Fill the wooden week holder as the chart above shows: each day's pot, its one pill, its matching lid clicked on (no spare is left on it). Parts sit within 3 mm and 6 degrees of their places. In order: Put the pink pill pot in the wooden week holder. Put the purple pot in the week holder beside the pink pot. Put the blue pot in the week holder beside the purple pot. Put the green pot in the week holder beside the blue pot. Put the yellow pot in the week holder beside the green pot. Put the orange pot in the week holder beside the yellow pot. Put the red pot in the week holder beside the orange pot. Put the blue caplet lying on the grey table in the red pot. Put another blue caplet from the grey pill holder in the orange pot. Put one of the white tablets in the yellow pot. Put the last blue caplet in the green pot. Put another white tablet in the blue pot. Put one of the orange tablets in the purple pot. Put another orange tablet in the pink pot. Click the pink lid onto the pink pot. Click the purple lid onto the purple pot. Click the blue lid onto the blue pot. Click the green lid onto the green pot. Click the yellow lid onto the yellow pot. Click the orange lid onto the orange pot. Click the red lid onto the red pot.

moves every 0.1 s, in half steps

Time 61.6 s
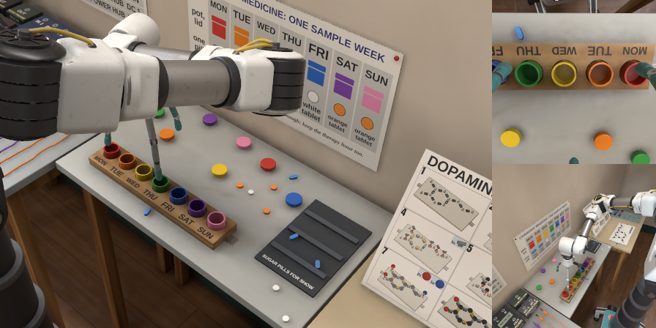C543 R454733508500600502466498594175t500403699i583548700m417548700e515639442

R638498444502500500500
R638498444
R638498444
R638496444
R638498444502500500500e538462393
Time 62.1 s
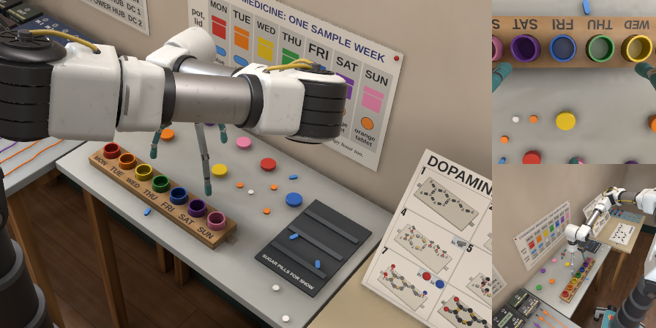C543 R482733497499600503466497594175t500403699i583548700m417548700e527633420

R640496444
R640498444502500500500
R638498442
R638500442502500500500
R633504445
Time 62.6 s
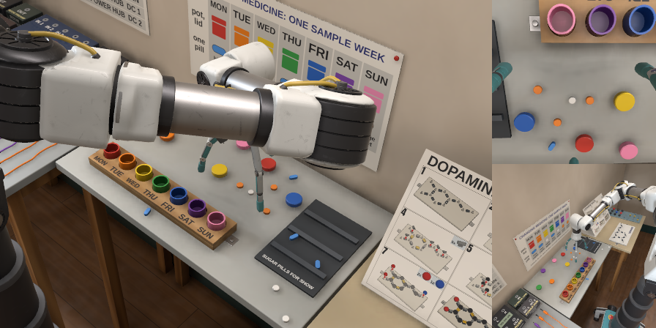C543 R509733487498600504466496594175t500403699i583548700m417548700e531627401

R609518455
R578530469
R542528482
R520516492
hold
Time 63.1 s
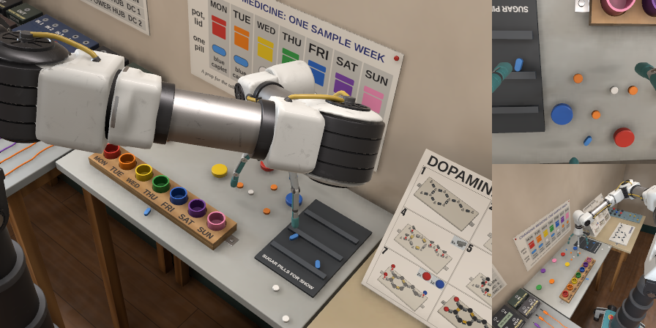C543 R525738481498600504466495594175t500403699i583548700m417548700e532626394

hold
hold
hold
R496518501
R494538501e497512514
R496548501
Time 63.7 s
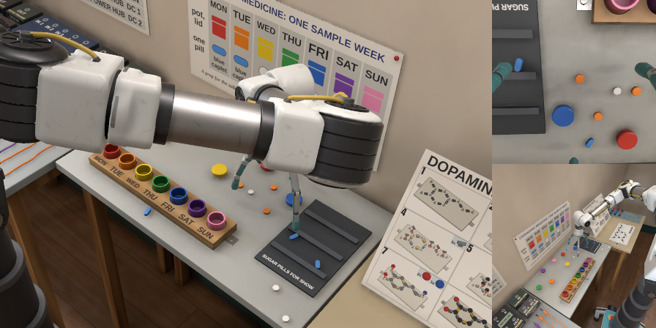C543 R525740480498600504466495594175t500403699i583548700m417548700e532627395

R498542500
R498528500
R494514499
R485504495
R473500491
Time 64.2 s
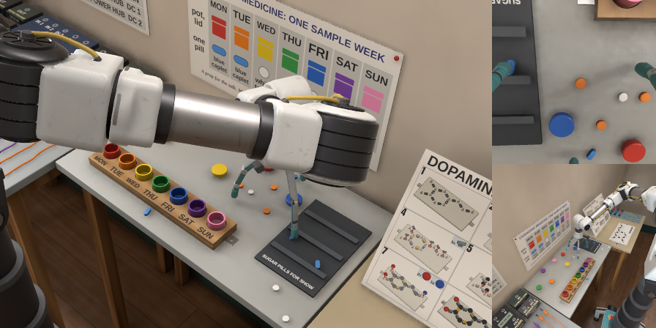C543 R525746481499600504466496594175t500402699i583548700m417548700e531629397

R473498491502500500500t500502501
R481494492
R491474494
R497452493
R517430477
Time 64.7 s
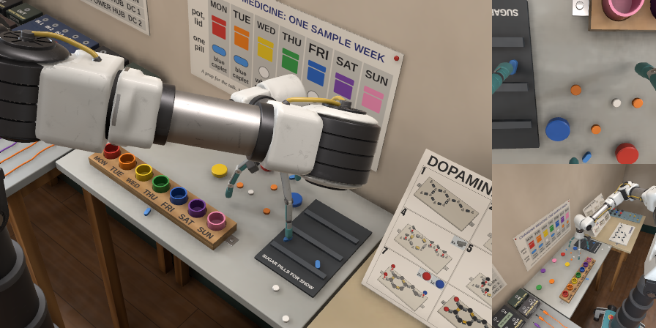C543 R522743479499600505466495594175t500404700i583548700m417548700e531628395

R536422452
R560440424t500499500
R569470408
R561504418
R545526440
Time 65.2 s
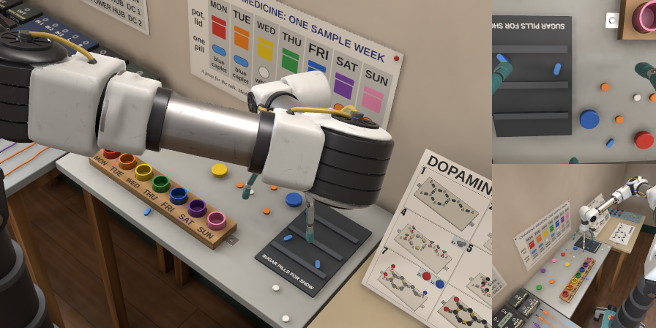C543 R532734467498600505466494594175t500403700i583548700m417548700e531622380

R525526466
R511516484
hold
hold
hold
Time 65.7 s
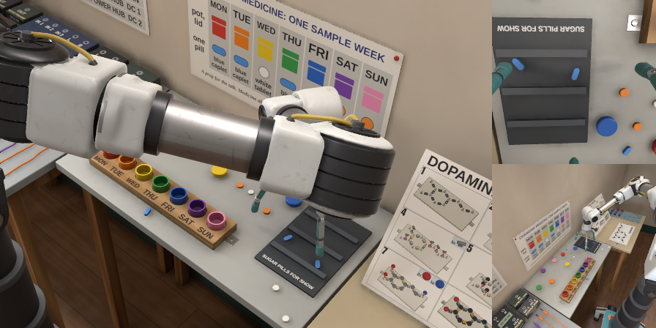C543 R536738462498600505466495594175t500403700i583548700m417548700e531622378

R496498499
R496502499
R496518499e502502511
R498536500
R498544500
R498542500
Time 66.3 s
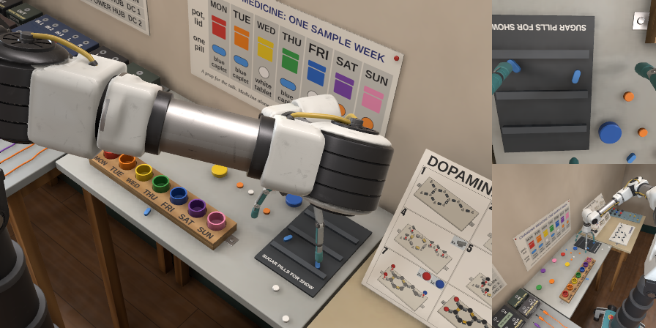C543 R536743462498600505466495594175t500403700i583548700m417548700e531623380

R498528500
hold
R505504507
R509502514t500501500
R516502520t500502500
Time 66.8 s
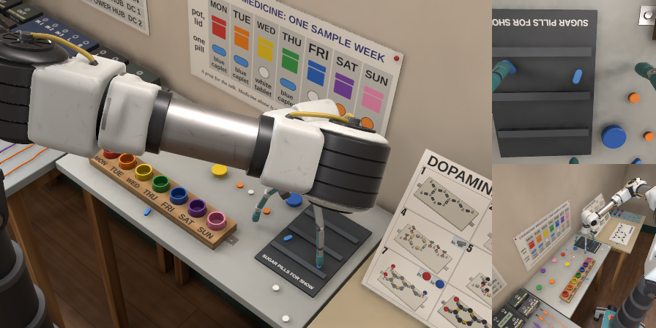C543 R537746464499600504467496594175t500401699i583548700m417548700e531625382

R516500522
R513498517
R504494509502500500500t500503501
R501478504t500504501
R498460502
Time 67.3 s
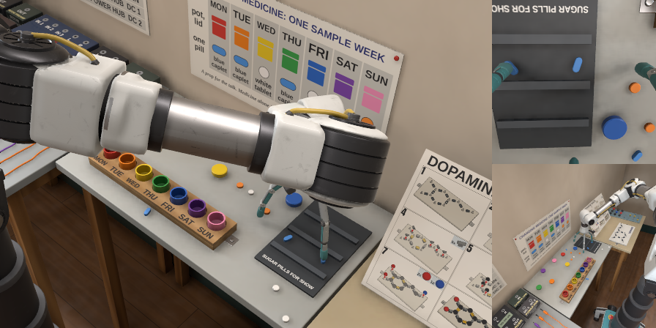C543 R539745466498600504467495594175t500405700i583548700m417548700e531625384

R498444500t500501501
R496438499t500499500
R498452500t500498500
R496472499
hold
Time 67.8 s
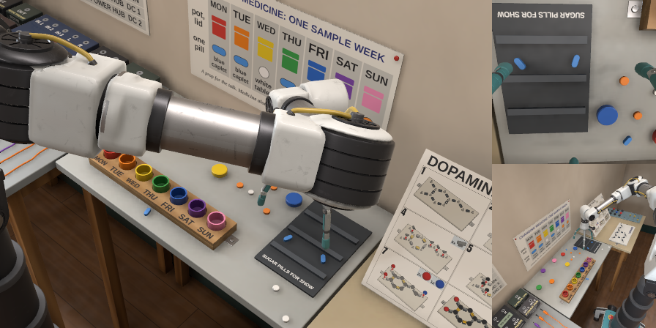C543 R539736466498600505467495594175t500404700i583548700m417548700e532622381

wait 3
R498496500
hold
R498494500
hold
hold
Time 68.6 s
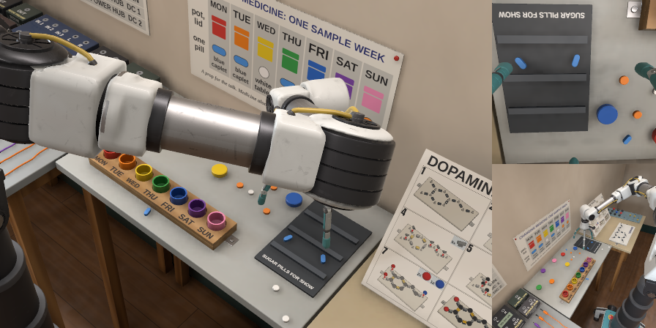C543 R539736466498600505467495594175t500404700i583548700m417548700e532622381

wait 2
R497488505500504500500t500506500i495497500m505497500
R495482513500510500500t500511500i490495500m510495500
R495480525498518500500t500511500i490494500m510494500
R493484533498526500500t500511500i490495500m510494500
R492490539498530500500t500511500i490494500m510494500
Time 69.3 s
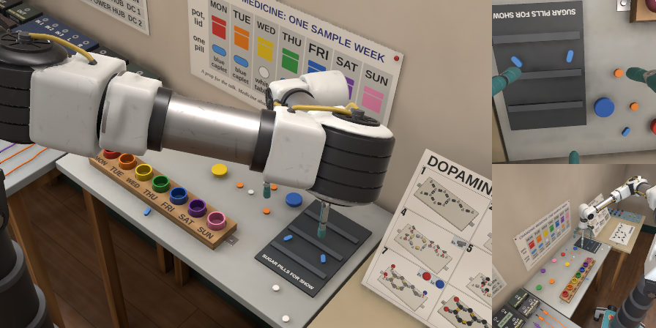C543 R539733469499600504474495596152t500417700i571541700m429541700e532622383

R492494541498532500500t500511500i490494500m510494500e503504537
R492494541498534500500t500510500i491494500m510494500e502504539
R494496542498534500500t500511500i490494500m510494500e502504543
R493496544498534500500t500511500i490494500m510494500
R493496544498534500500t500510500i490495500m510494500
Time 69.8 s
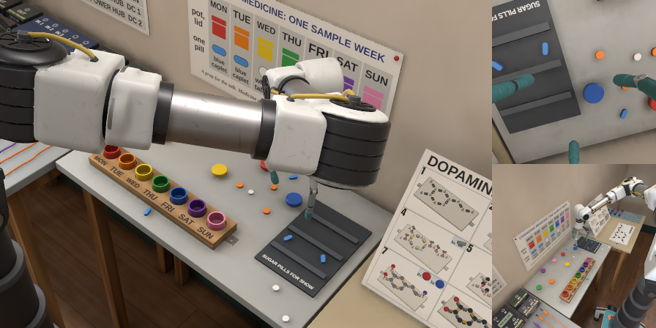C543 R538733477499600503496497600115t500436700i555531700m445531700e532623391

R493496544500534500500t500511500i490494500m510494500
R493496544500534500500t500511500i490494500m510494500
R493498544500534500500t500511500i490494500m510494500
R493498544498534500500t500511500i490494496m510494494
R491498543498532500500t500512490i490494485m511494484
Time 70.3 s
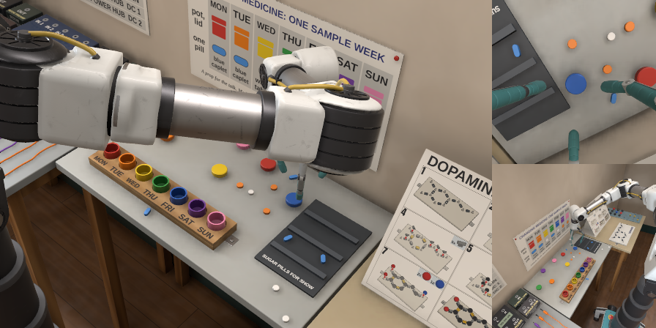C543 R537733486500600503519498598078t500453700i539522699m462522698e532625399

R492496541498532500500t500512480i490494476m510494474
R492496541498532500500t500512470i490495473m510495475
R494498542498534500500t500511478i491495483m509495484
R493500544498534500500t500511488i491495492m508496493
R493504544500534500500t500500499i499500498m500500498
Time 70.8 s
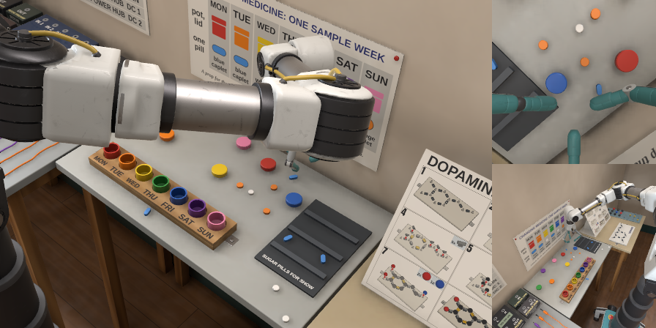C543 R537733494500600501540499591038t500473668i522513668m479512668e531627408

R493508544500534500500t500506497i494496497m506497497e491508547
R492514541498534500500t500501499i499500499m500499500
R494526542498532500500t500506497i495497498m505497498
R492538539498530500500t500500501i500500501m500500501
R494558529500522500500t500501500i498499500m502499500
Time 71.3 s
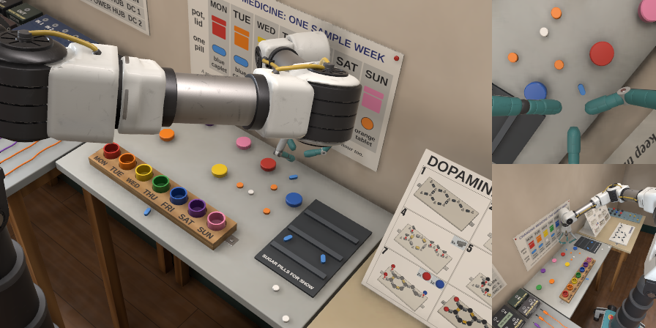C543 R536737503500600500560501580029t500478666i517510666m482510666e528630417

R496568518500514498500t500505498i494497498m506497498
R496568507t500501500i499500500m501500500
R497554504t500500502i503501502m498501502
R496534499
Rt500499501
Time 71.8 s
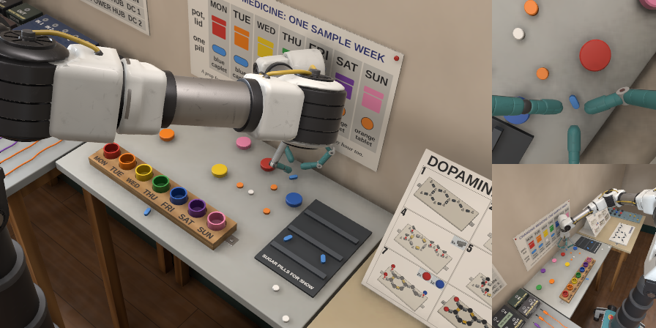C543 R536749505500600499565500576029t500479668i518510667m483510667e525636423

hold
hold
R498498500
hold
R498500500
R498510500
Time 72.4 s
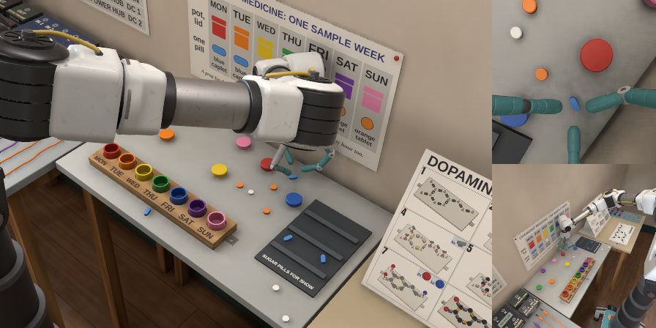C543 R536750505500600500565500576030t500478667i519510668m482510668e525637423

R500522498
R500534498
R500540498500502500500
R498536498
R496528497
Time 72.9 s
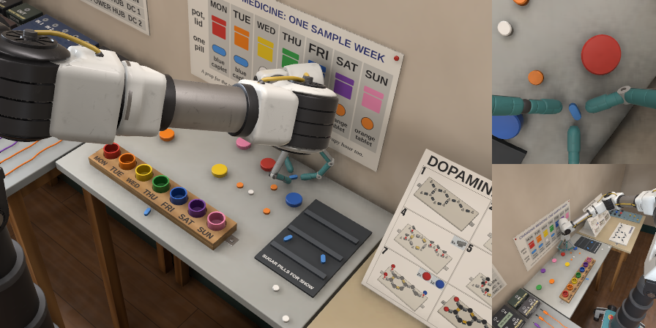C543 R536757505500600499565500576030t500478667i519510668m482510668e523640424

R498514498502500500500
R496506497
hold
hold
Rt500502501i497499500m502499500
Rt500504501i495498500m504498500
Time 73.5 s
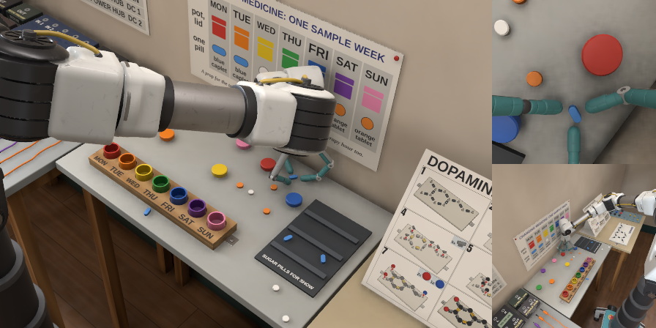C543 R536758505500600500565500576027t500480667i517510668m483510667e523641424

hold
Rt500504501i496497500m504498500
Rt500504501i496497500m504498500
Ri496497500m504498500
Rt500504501i496498500m504498500
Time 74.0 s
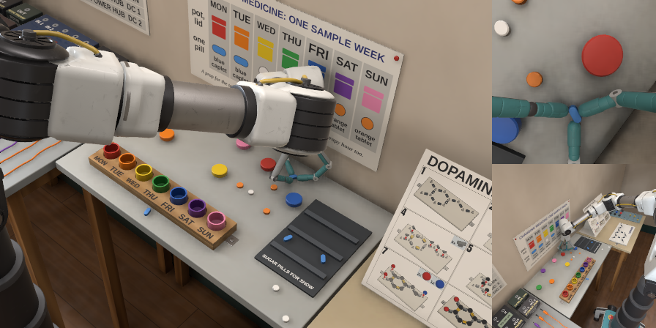C543 R536758505500600500565500576013t500486666i511506667m489507667e523641424

R498504498t500503501i496498500m504498500
Rt500499501i499500500m501499500
Rt500500499i496498497m503498498
Rt500503498i493496496m506497496
hold
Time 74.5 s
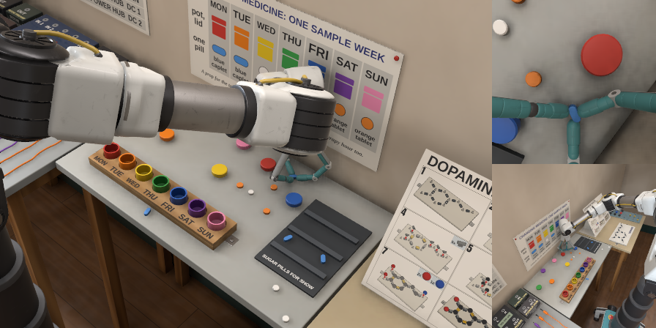C543 R536758505500600500565500576010t500488665i510505666m490505666e523641424

Ri494497497
R496494497e503492507
R496486497e504488501
R498470498
R494454499t500501500i496498498m503500499
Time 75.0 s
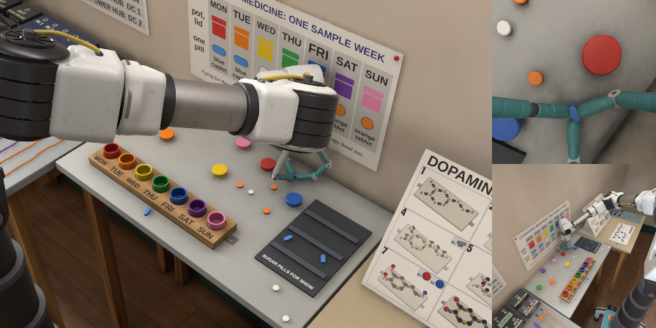C543 R536756505500600500565500576010t500488666i510505667m490505666e523640424

R477432502
R450418504
R414428511
R385448514e505482505
R364474518
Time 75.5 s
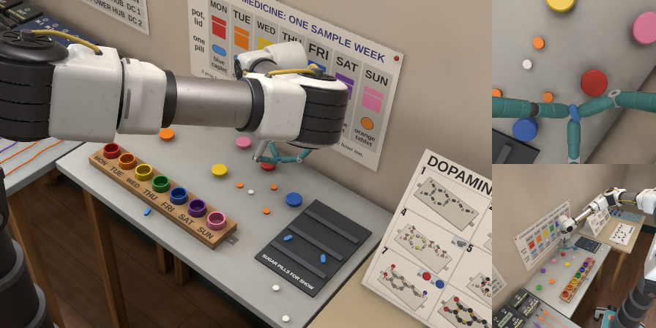C543 R523744506500600501565500576011t500488666i510505667m490505667e526635421

R355488520
R353494520
R352498517
R352496517e477520544
R352498517e471522551
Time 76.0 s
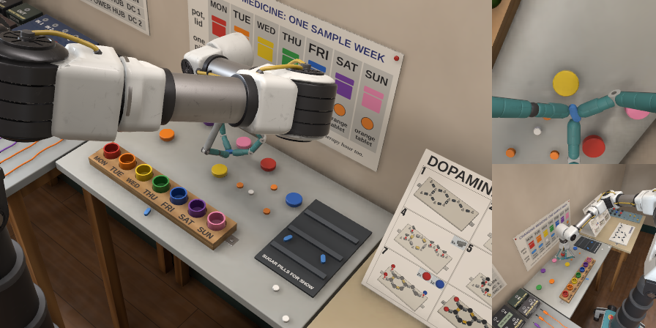C543 R495743510500600500565500576011t500488666i510505667m490505667e523637428

R352498517500500502500e469520555
R351498519
R354498518
R354498518
R353498520
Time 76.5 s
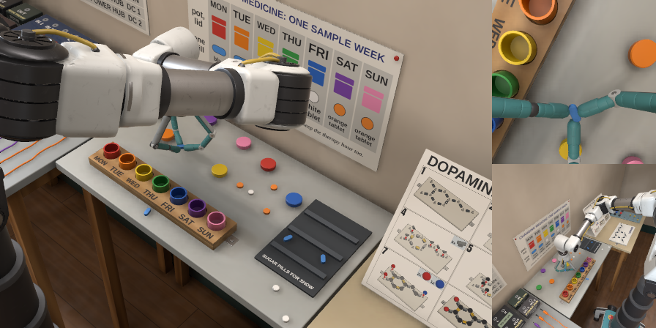C543 R467743514500600500565500576011t500488666i510505667m490505667e515642439

R351498519e441526570
R352498517
R352498515
R356500508
R365504504
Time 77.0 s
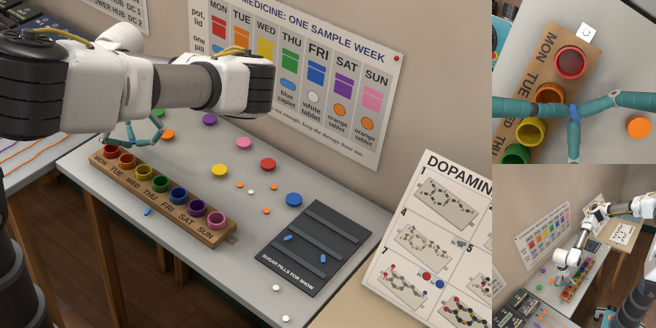C543 R439743517500600500565500576011t500488666i510505667m490505667e503648453

R396514500e445524540
R433524499
R467520500
R486512499
hold
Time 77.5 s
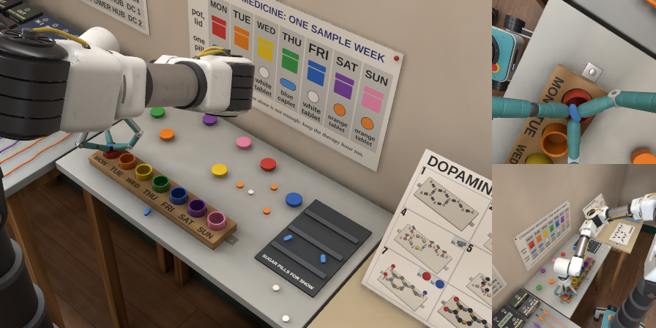C543 R428747518499600500565500576011t500488666i510505667m490505667e495652458

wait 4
R496500499
hold
hold
R498500498t500501499i498499499m502500499
Rt500500499i499500500m501500500
Rt500499500i501500500m499500500
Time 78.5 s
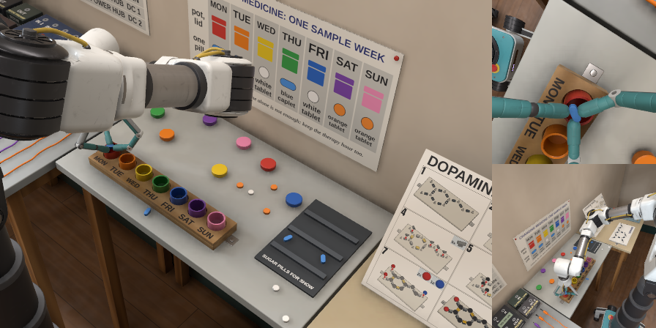C543 R428747517499600500565500576011t500488666i511506667m490505667e495652458

R498498500t500498500i501501500m498501500
Rt500497501i502501500m498502500
Rt500497501i502502500m497502500
Rt500493501i506504500m493504500
Ri506504500
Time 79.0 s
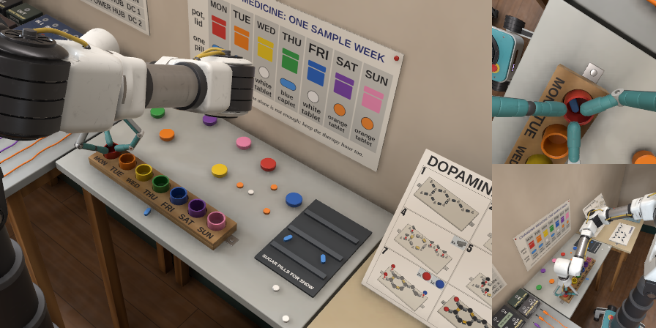C543 R428747517499600500565500576020t500483667i514508667m486508667e495652458

hold
hold
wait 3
R496496499
R505488493
R524478484
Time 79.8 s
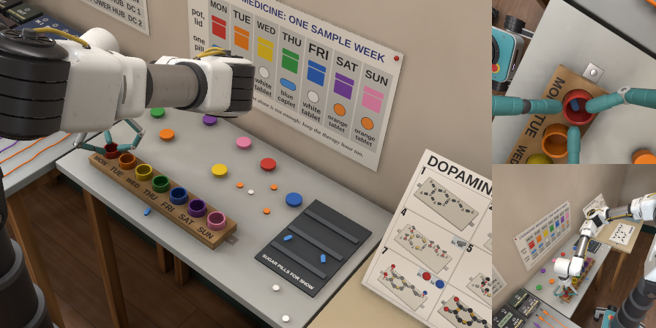C543 R428747517499600500565500576030t500479667i519511667m482510667e495652458

R553474468500502498500
R586480448
R611488433e588474416
R626494423500502500500e593470400
R630496422498504500500e589466393
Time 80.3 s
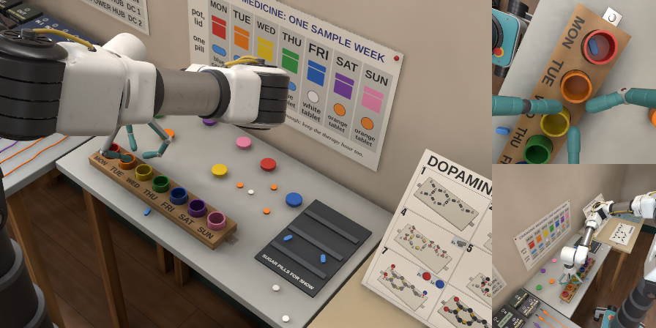C543 R447744506500600501566500575030t500479667i519511667m482510667e508648446

R630496420e582466388
R630496420498504500500e574466384
R630498420e567464381
R630498420500504500500e559462377
R630498420e551460378
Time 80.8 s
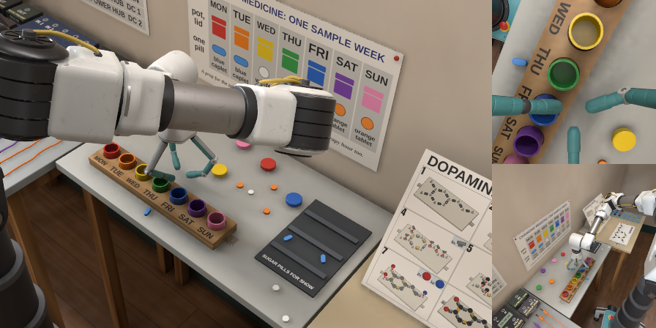C543 R473744491499600500568500574030t500479667i519511667m482510667e523641423

R630498420500504498500e545458378
R630498420e536458381
R631498418498504498500e529456385
R630496420e522454388
R632496420498504500500
